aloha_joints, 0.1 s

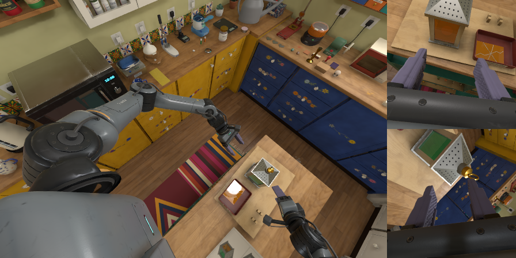R joints 37 54 -62 110 -37 -27 130, 501 -154 265, 48 43 -77, 16 82 56, 50. L joints 45 42 -73 78 -36 16 -145, 528 112 202, 19 -77 -61, -97 -24 0, 74. Torso joints 786. Base. Camera 195 50 957, 25 35 -90, 81 -58 0
[0.783, 0.728, -1.270, 1.354, -0.621, 0.272, -2.525, 0.79, 0.639, 0.934, -1.076, 1.913, -0.638, -0.469, 2.266, 0.53, 0.786, 0.000, 0.000, 0.000]

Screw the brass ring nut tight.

done
